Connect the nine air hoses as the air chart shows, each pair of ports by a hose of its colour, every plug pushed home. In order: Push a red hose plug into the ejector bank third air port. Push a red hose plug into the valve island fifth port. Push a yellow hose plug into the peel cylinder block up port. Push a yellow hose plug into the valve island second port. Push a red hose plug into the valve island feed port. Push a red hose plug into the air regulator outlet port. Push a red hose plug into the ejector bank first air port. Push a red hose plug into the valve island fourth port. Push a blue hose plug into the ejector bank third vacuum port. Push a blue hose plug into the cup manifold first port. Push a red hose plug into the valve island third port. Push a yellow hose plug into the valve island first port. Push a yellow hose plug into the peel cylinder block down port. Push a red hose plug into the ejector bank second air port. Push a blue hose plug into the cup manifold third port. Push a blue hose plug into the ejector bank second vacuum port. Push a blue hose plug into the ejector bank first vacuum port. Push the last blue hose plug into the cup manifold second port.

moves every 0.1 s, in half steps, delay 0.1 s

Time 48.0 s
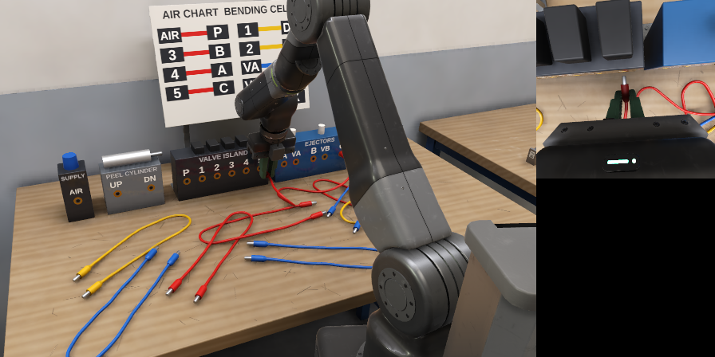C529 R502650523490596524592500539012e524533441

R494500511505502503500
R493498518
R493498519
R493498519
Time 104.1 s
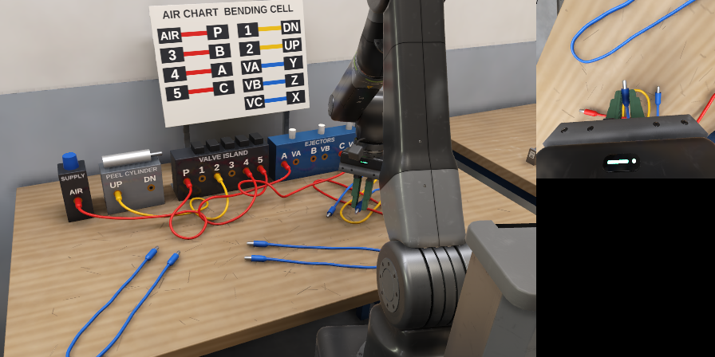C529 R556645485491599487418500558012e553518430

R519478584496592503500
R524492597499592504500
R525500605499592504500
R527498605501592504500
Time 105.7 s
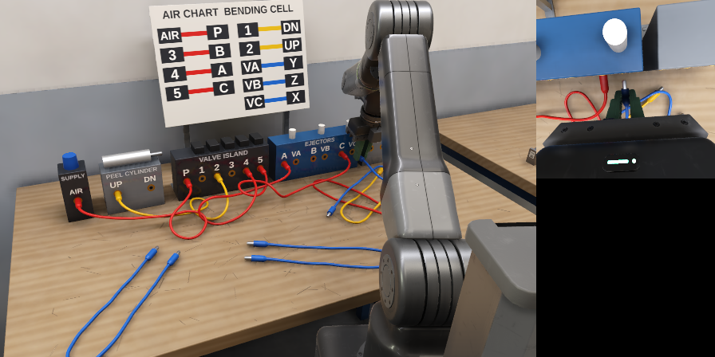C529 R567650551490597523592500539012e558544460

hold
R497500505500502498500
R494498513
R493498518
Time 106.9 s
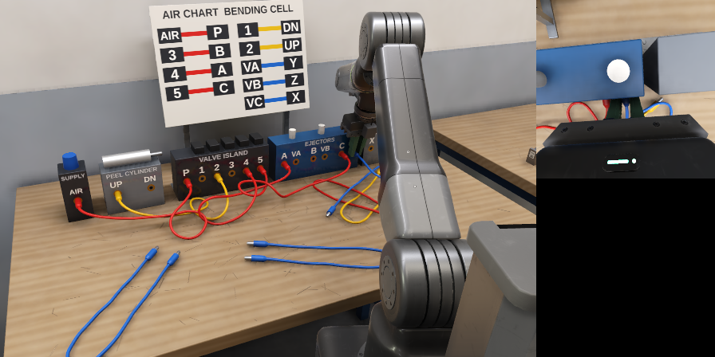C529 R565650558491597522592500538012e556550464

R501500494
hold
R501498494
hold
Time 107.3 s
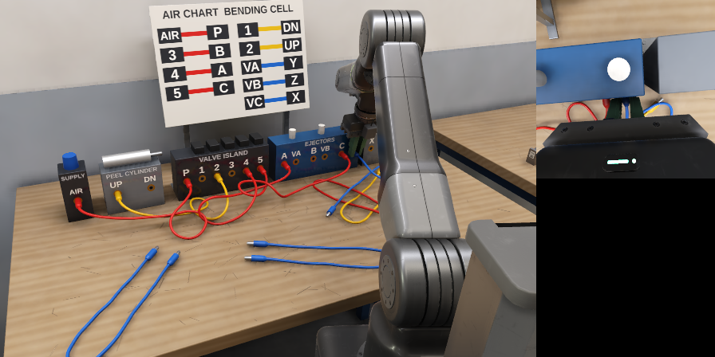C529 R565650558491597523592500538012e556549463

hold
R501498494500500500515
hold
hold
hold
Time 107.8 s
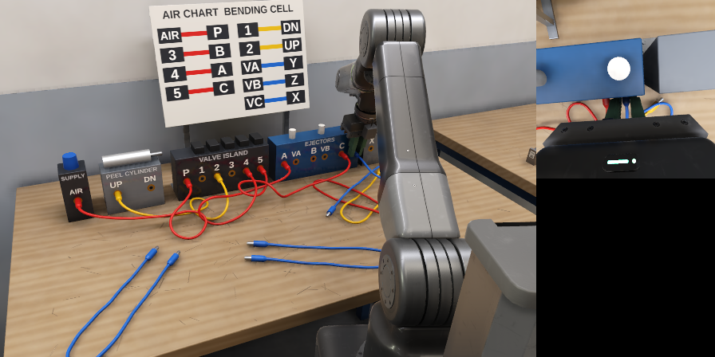C529 R565650557491597523592500538027e556548463

R501486496
R503464491500496500500
R504438475500476500500
R504422455500448500500
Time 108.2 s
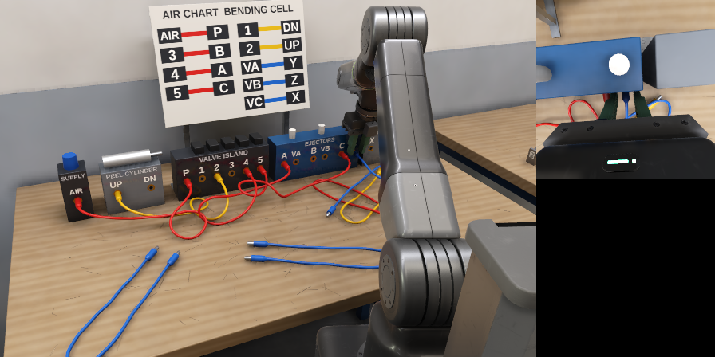C529 R565643555489597522589500545027e557544460

R494430434500426500500
R474460413500414500500
R456486400498408500500
R446496392498406500500
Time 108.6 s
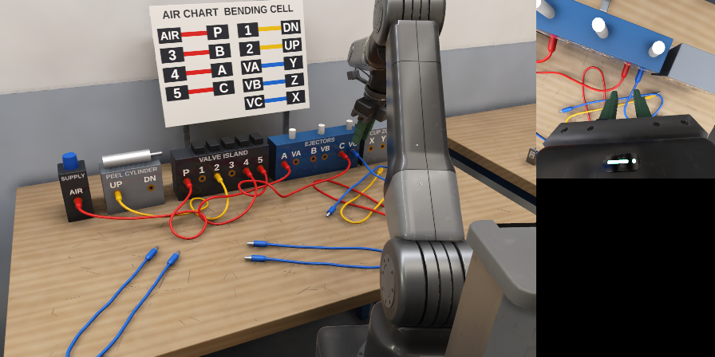C529 R562633540479597514554499584027e558533449

R444500390500406500500
R443502388500406502500
R446508392498406500500
R451516399498406500500
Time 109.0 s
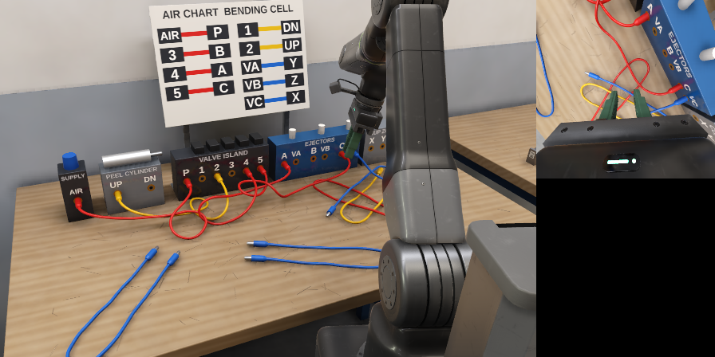C529 R550634517475597498486499599027e553525440

R462532415498408500500
R475554440498410500500
R487564464498422500500
R497558484500442500500
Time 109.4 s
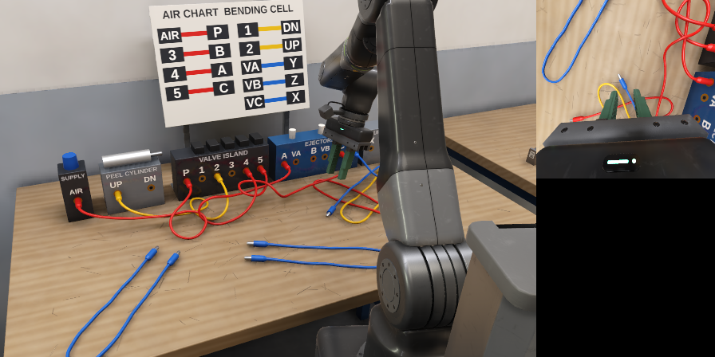C529 R543643501482597481426500567027e547527442

R501538494500464500500
R501516496500484500500
hold
hold
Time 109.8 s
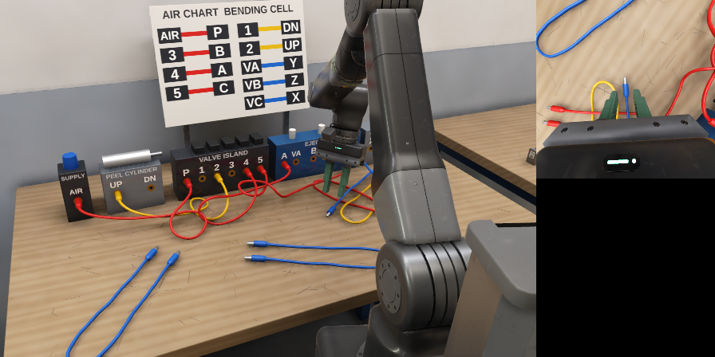C529 R543650500487597477413500549027e546530445

hold
R500500500500500500492
hold
R502498498
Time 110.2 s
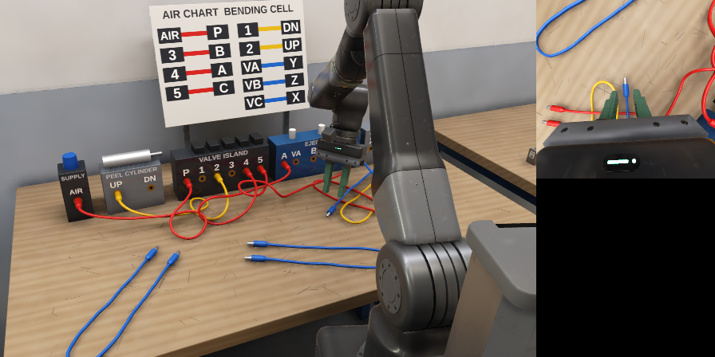C529 R543650500487597477413500549027e546530445

hold
hold
hold
R500512498
R500536498502502500500
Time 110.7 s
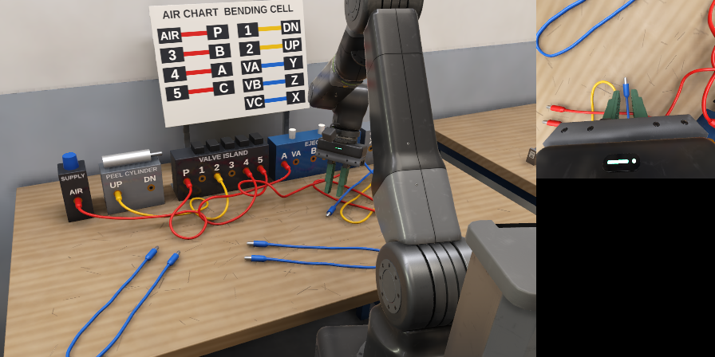C529 R543651500487597477413500549019e546530445

R500552500504502497500
R502554500504500497500
R502540498504500497480
R502518498
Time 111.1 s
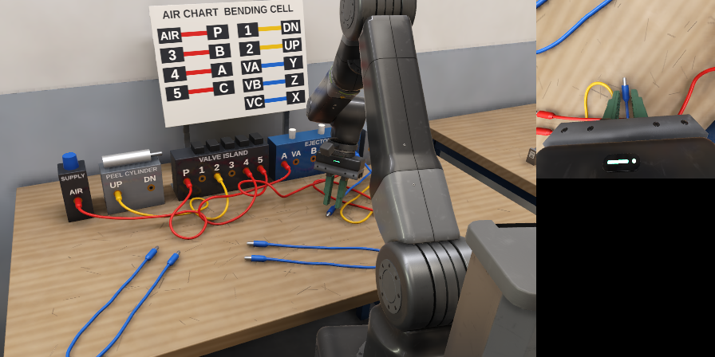C529 R543662500489597480413500549019e544535450

R500502498
hold
hold
hold
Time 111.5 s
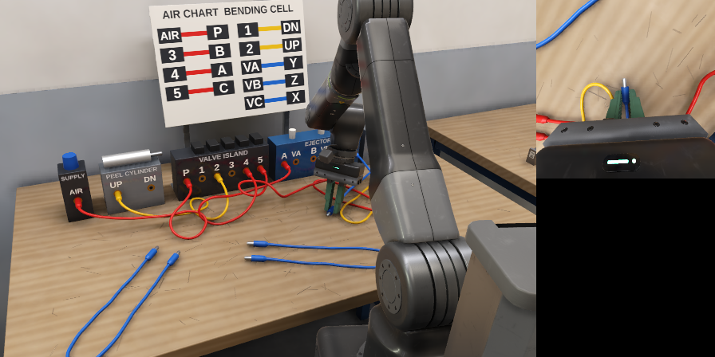C529 R543662500489597480413500550012e544535450

hold
R500496498
R500482498500502500500
R500460498500508500500
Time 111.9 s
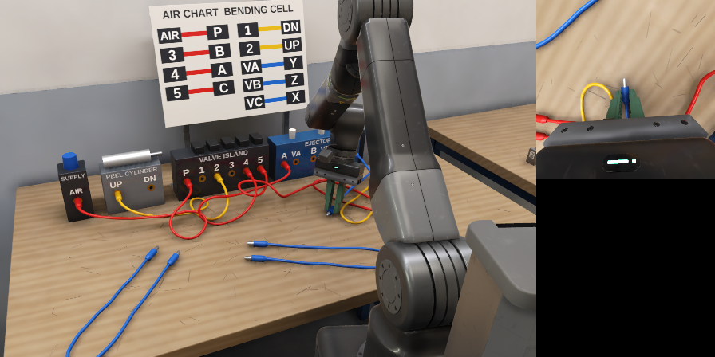C529 R543662500489597480413500550012e544534450

R502432502500528502500
R508408509500558502500
R523412528498580500500
R549442556498590500500
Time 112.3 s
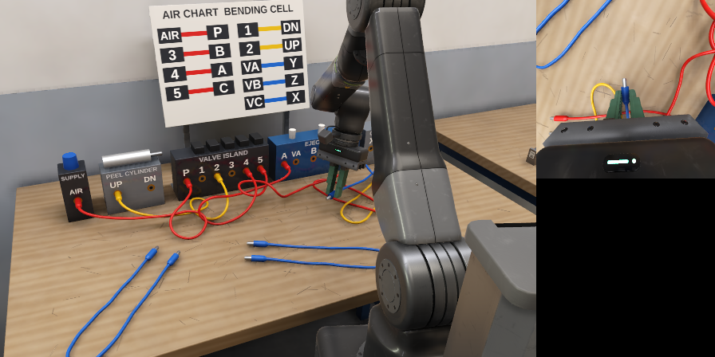C529 R544646502483597485433499574012e549526441

R569474581498594502500
R583492591500594502500
R588496594500592502500
R588498594500592500500
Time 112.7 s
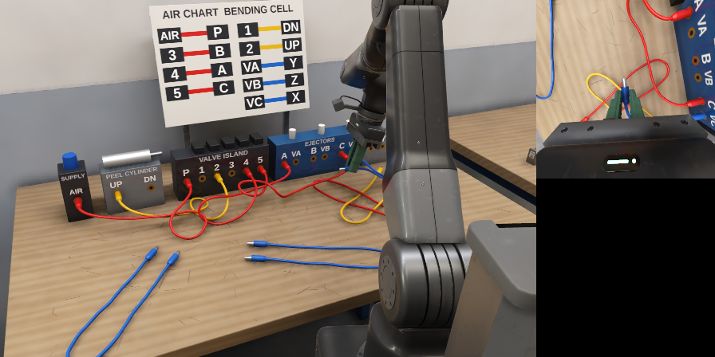C529 R562640522475597501506501600012e560530447

R588500596502594500500
R589500598502594500500
R576512594502594500500
R551532590502594500500
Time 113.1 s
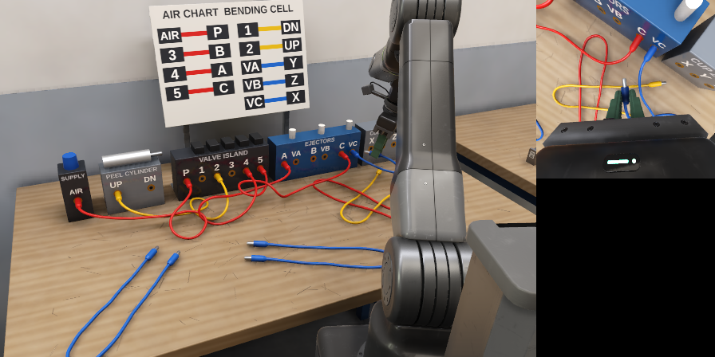C529 R581641544481597517570501571012e567540456

R522544577504576499500
R496542558504546499500
R486528533502520498500
R490512512
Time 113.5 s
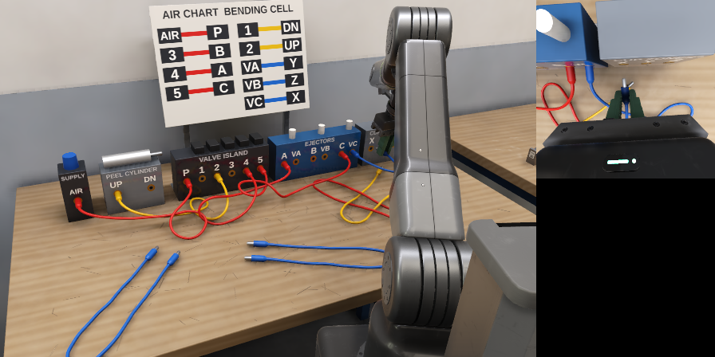C529 R583650557490597523592500539012e566550464

hold
hold
hold
R494500503498502500500
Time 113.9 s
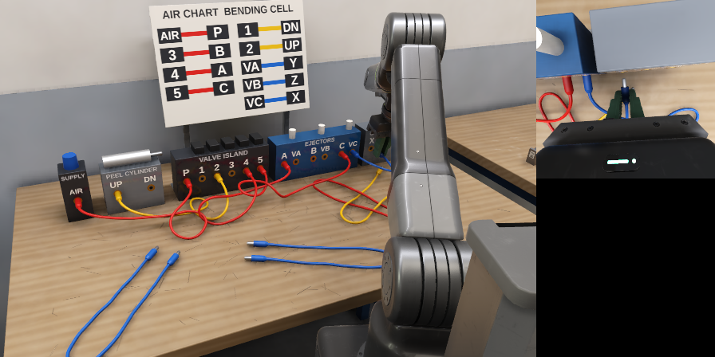C529 R583650557490597524592500539012e566550464

R492500510496502499500
R491498516
R489498518
R489498518
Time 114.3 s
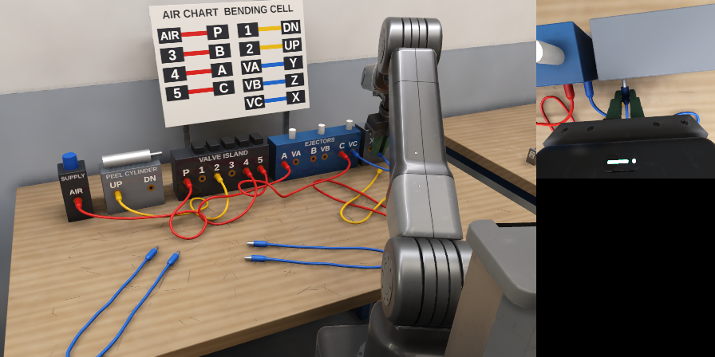C529 R581650561491597522592500538012e564554466

R489498518
R491498518
R493498516
R494500513
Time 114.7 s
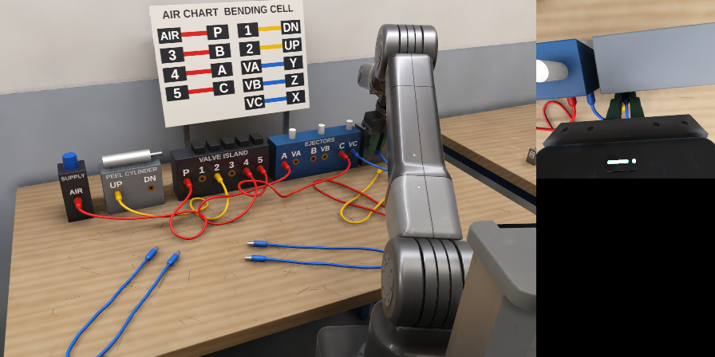C529 R580650563491597521592501538012e564557468

R495500507
R498500502
R499498496
R501498494
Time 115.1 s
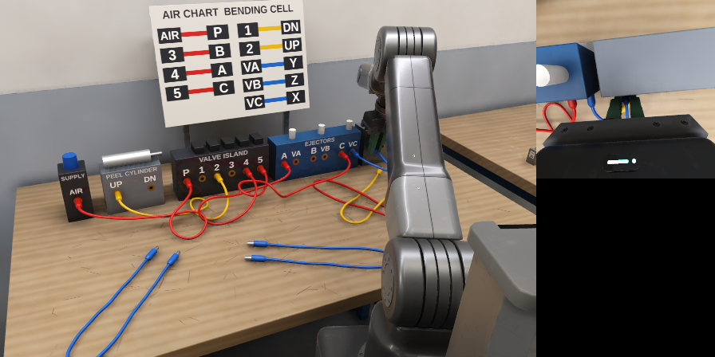C529 R580650563491597522592500538012e564556468

hold
hold
R499498496500500500515
hold
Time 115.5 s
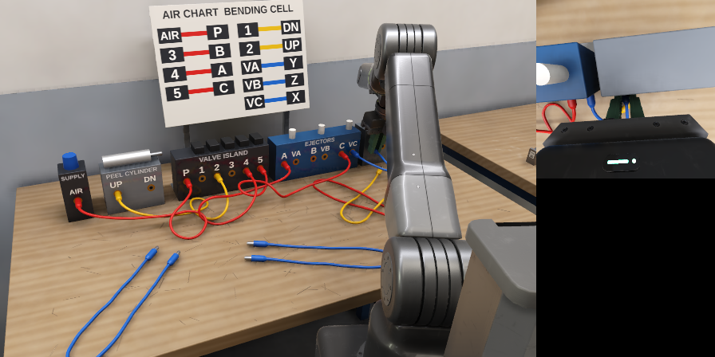C529 R580650563491597522593500538012e564555467

hold
R499498496
hold
hold
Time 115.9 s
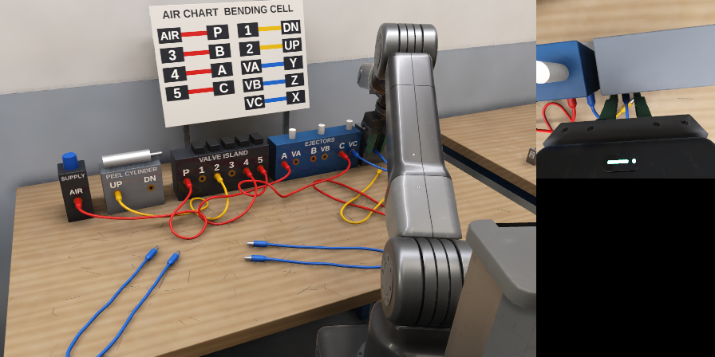C529 R580650563491597522593500538027e564555467

R501484496500502500500
R504460489500506500500
R510436474500526500500
R516422454500556500500
R516432430502580500500
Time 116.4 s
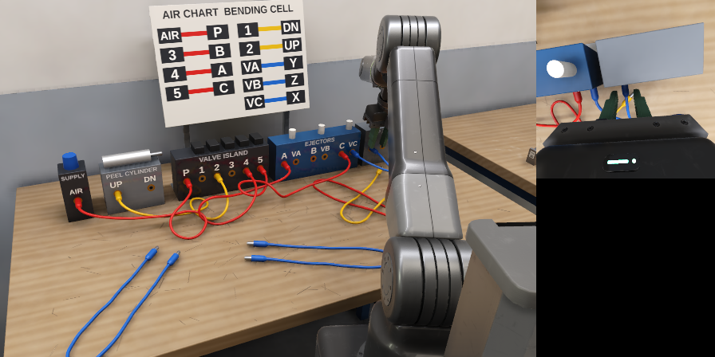C529 R582638557496597523599500517027e563545460

R512460406502590500500
R507484391500594500500
R506496385500596500500
R503500382500598498500
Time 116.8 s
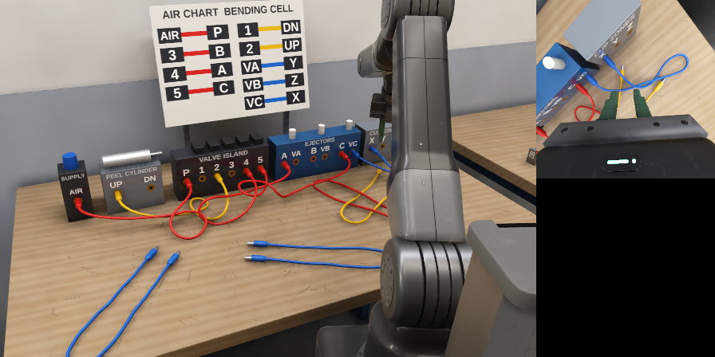C529 R584633538510597523590501457027e559529445

R503502380500598498500
R502502378500596500500
R502502378500596500500
R501506382498598500500
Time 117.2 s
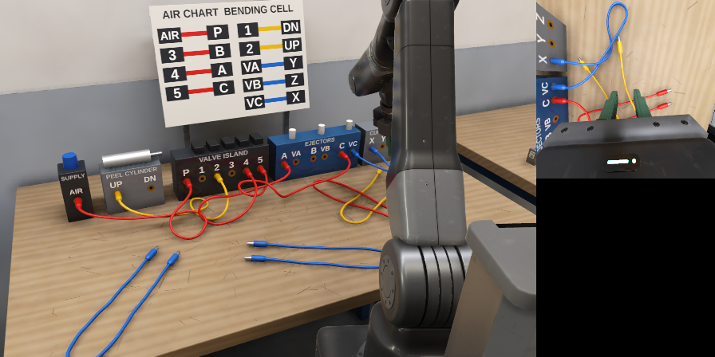C529 R585634512523597510538501408027e557520433

R498512389498598500500
R497530407498596498500
R498554431498596498500
R496564458498584500500
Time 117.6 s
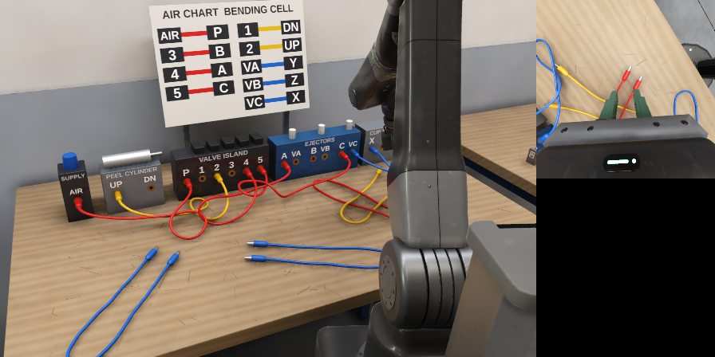C529 R584639490525597492467500406027e557519431

R496558480500562500500
R499540492500538500500
R500516498500516500500
R500502498
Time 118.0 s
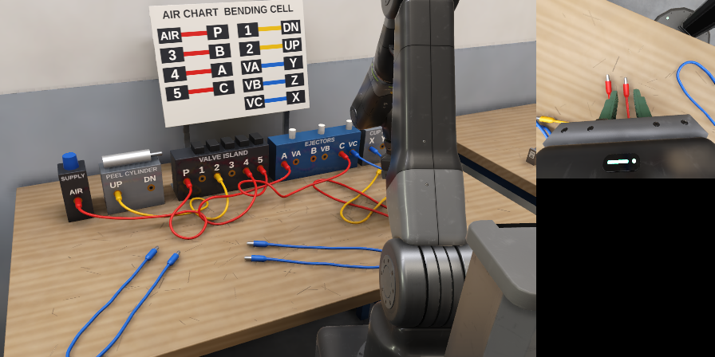C529 R584650486519597482432500427027e558524438

hold
hold
R500498500500500500492
hold
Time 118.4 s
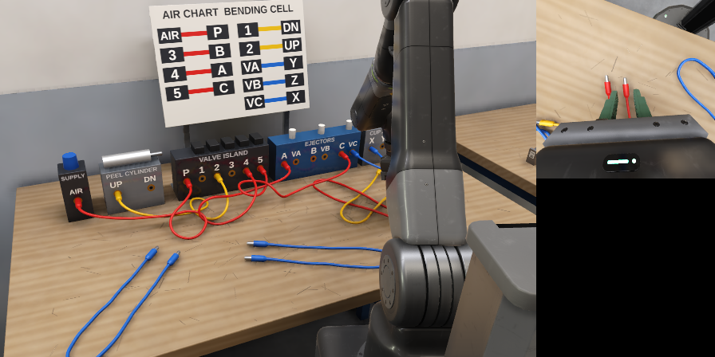C529 R584650486519597482432500427027e557524438

hold
hold
hold
hold
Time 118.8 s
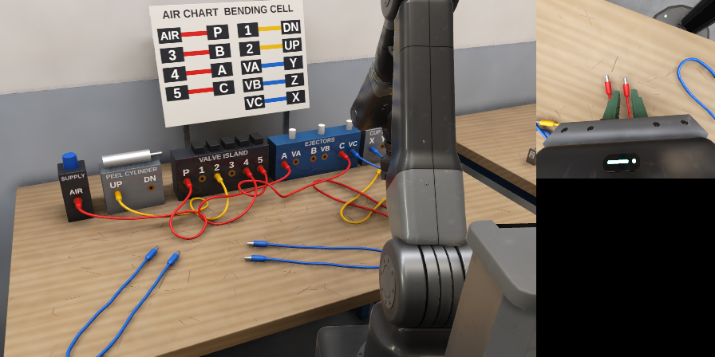C529 R584650486519597482432500427019e557524438

R500512498502500502500
R500534498505498505500
R500550498508496509500
R500554498508498509500
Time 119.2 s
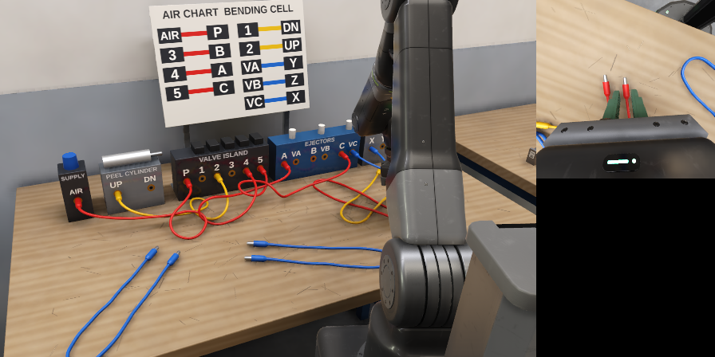C529 R584656486516598485433500426019e558526441

R500540498507498507480
R500516498
hold
R500498498
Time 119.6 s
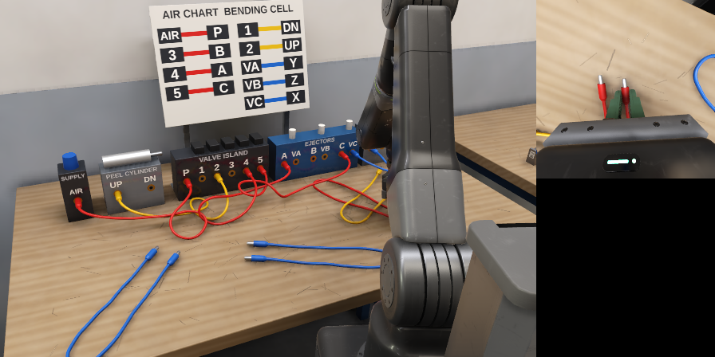C529 R584662486513598489433500426012e559528444

hold
R500496500
R500482498500498500500
R500462498500496500500
R495434497500484500500
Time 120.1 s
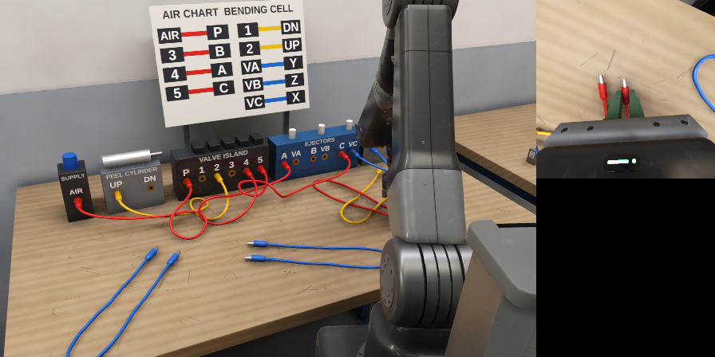C529 R584659486513598489434500425012e559526441

R487406498500464498500
R458410493498448498500
R416442485498442498500
R389472481500442498500
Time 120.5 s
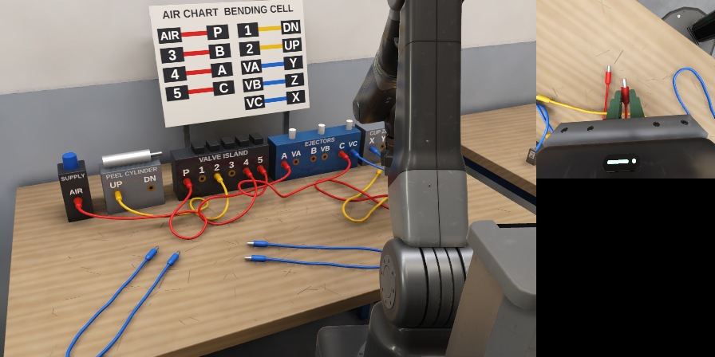C529 R577642486517598493459500409012e554516427

R380488479500444498500
R378494479500444500500
R378496479498446500500
R378496479498446500500
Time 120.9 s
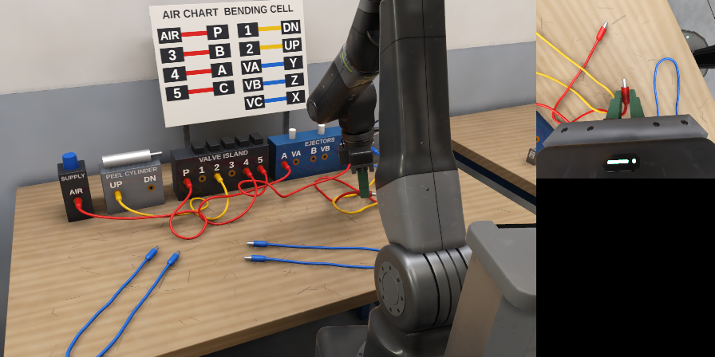C529 R548639481521598501506500400012e542514419

R376496478500446500500
R376496478500446500500
R376496480500446500500
R376496480500446502500
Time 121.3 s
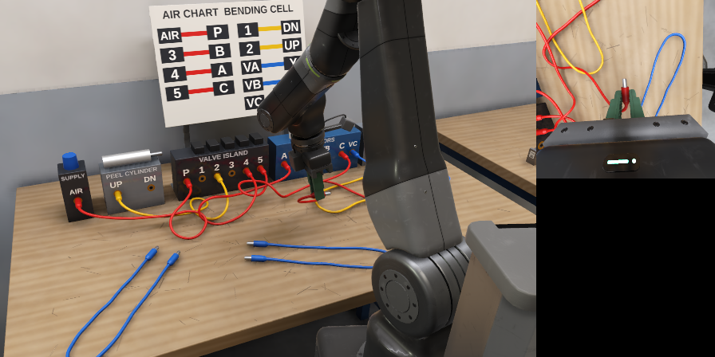C529 R524638477520598509541499409012e531514413

R376496480500446502500
R376496480500446500500
R376496480502446500500
R382498491502440502500
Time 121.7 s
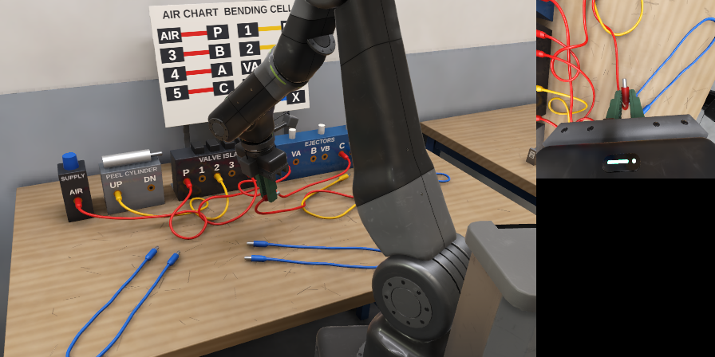C529 R497637473516597517574499433012e521515408

R390500512500432502500
R427502546500430500500
R485506586502434500500
R530510610502438502500
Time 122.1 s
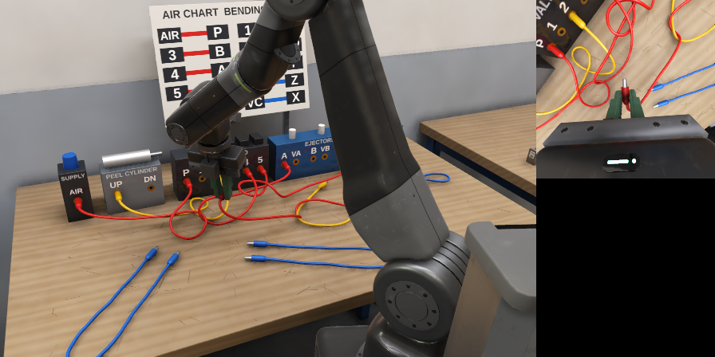C529 R477638479506597523598499478012e515519413

R546512618502442502500
R536522611502444502500
R518540602502444502500
R503548585504454499500
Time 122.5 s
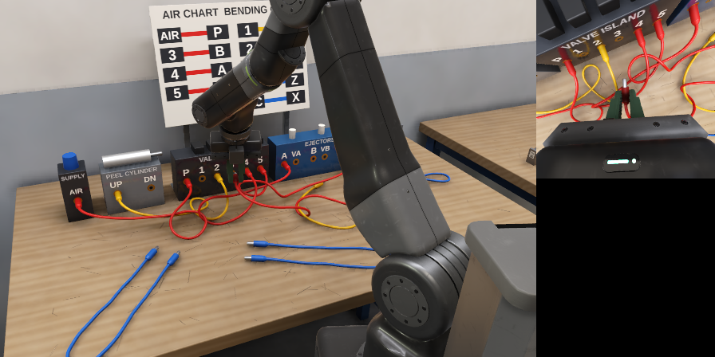C529 R485642504494597524598500522012e517527428

R492542558502474500500
R491526530502488500500
R496510511
hold
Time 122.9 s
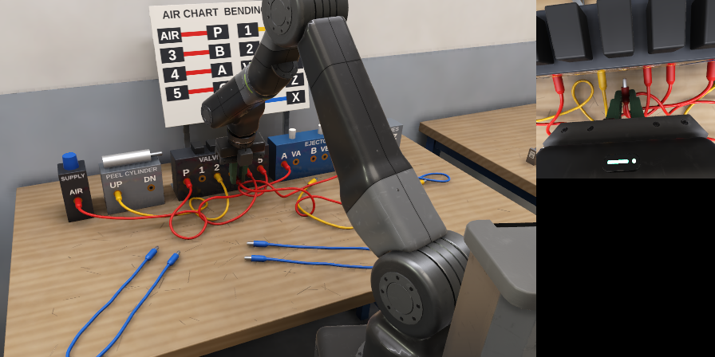C529 R483650515490597524592499540012e515533436

hold
hold
hold
hold
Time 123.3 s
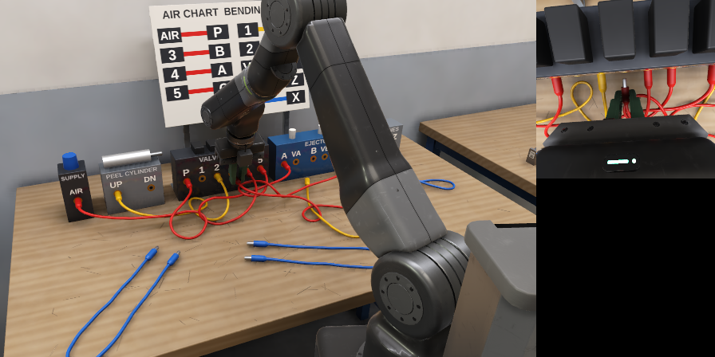C529 R483650515490597524592499539012e515533436

R504496497
hold
hold
hold
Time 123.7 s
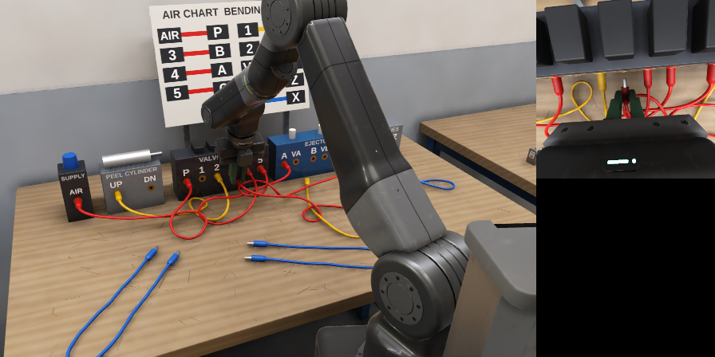C529 R483650515490597524592499539012e515533436

R499500506498500500500
R496500513496502501500
R495500517
R495498519
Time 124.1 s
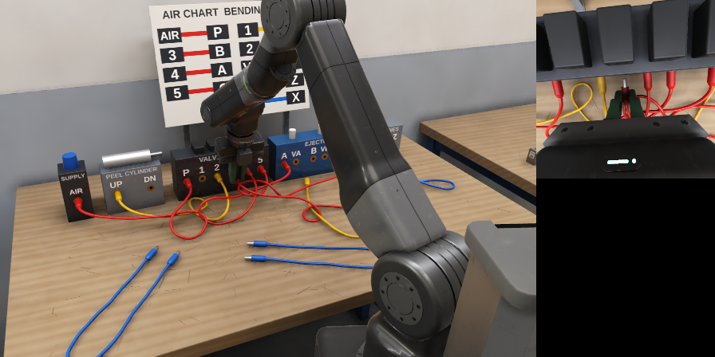C529 R482650517490597522592500539012e515535438

R493498519
R492500522
R493500519
R495500517
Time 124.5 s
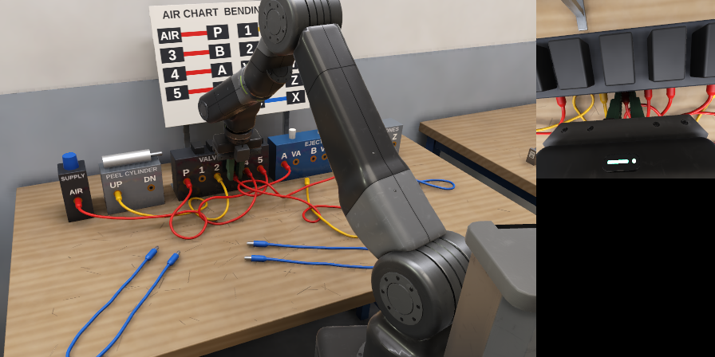C529 R481650521491597521592500539012e514537440

R496500513
R497500509
R501500504
R502500498
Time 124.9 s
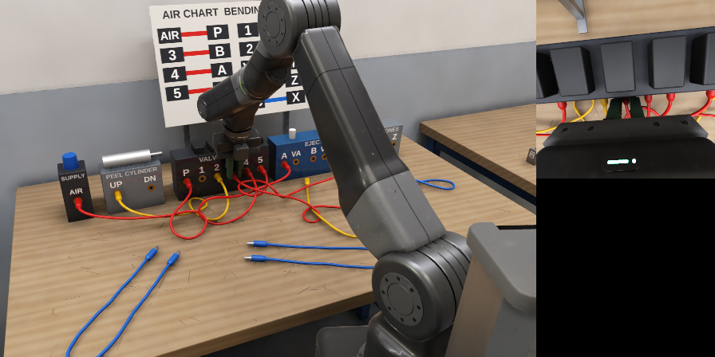C529 R481650521491597521592500539012e514538440

R503500495
hold
hold
R504500497500500500515
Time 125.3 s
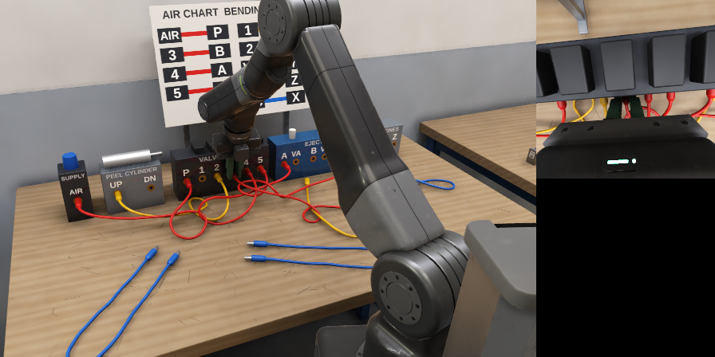C529 R481650521490597523592500539012e514537440

hold
hold
hold
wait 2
R501484496
